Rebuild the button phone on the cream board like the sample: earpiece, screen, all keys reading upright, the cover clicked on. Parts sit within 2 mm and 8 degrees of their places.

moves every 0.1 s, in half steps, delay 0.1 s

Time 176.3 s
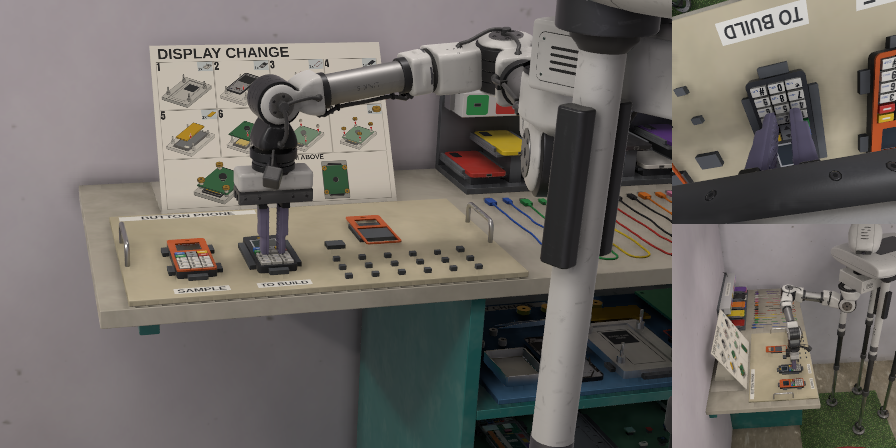C519 R482647649501600501403501474014e569577672

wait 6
R500502500500500500510
R500502500500500500507
hold
hold
hold
hold
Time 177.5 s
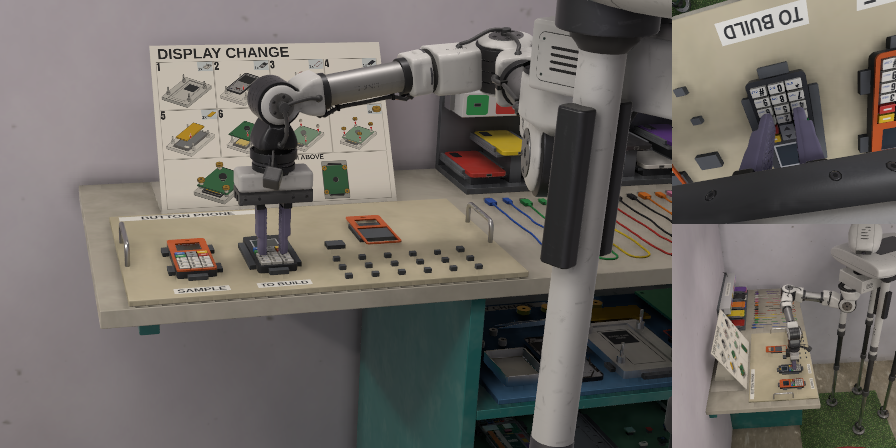C519 R482647649500600501403501474021e569577672

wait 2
R500490500
R502480502500500500540
R513470513500500500540
R529468528498500500540
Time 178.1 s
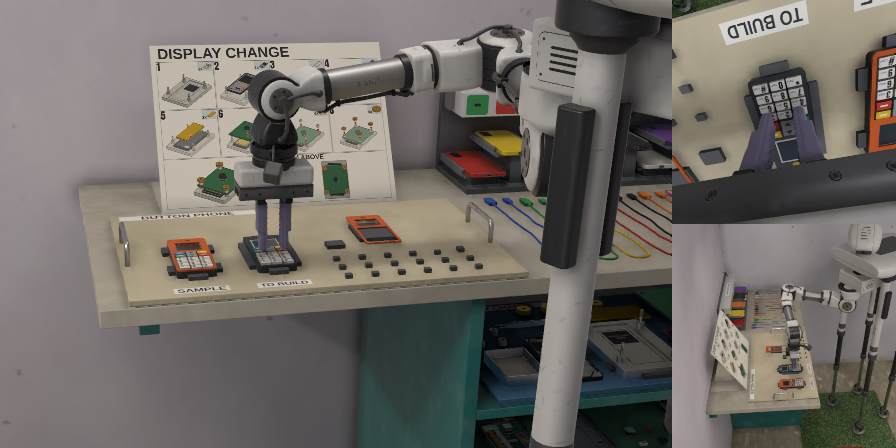C519 R483645649501600501403501474021e569576672

R550474550498500500540
R566484565500500500527
R577492575
R582498580
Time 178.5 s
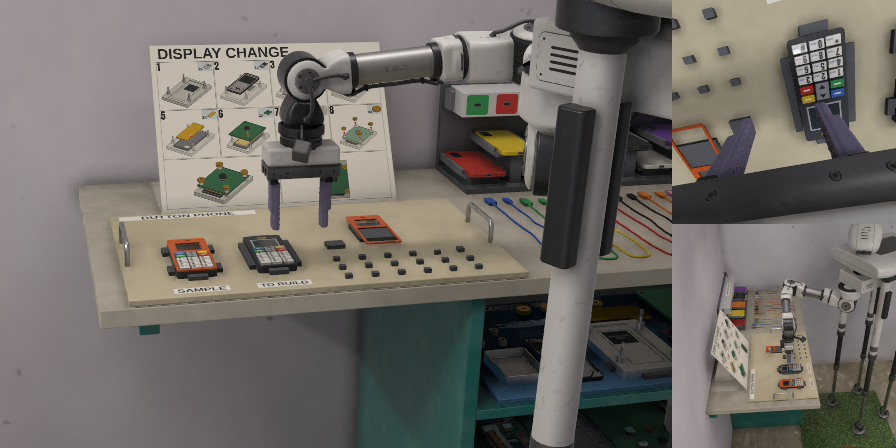C519 R494640660500600501403500474067e581574672

R584500581
R582502580
R574502573
R566502565500502500500
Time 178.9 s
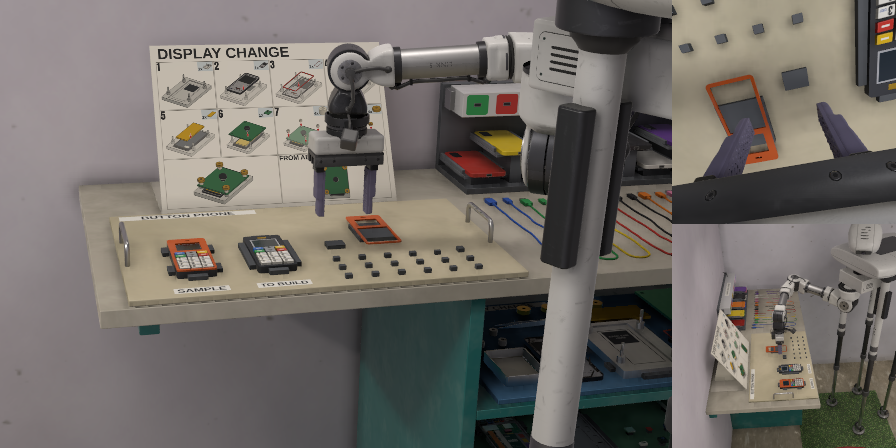C519 R511640677501600500403501474067e600574669

R550504548
R532504532
R514502515
R505500505
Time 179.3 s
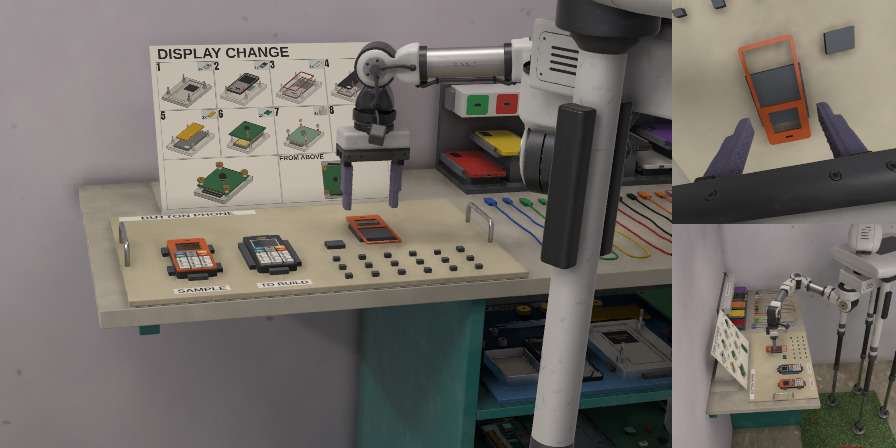C519 R521640686500600500403500475067e609575666

hold
R500500500
R500502500
R500510500
R500520500
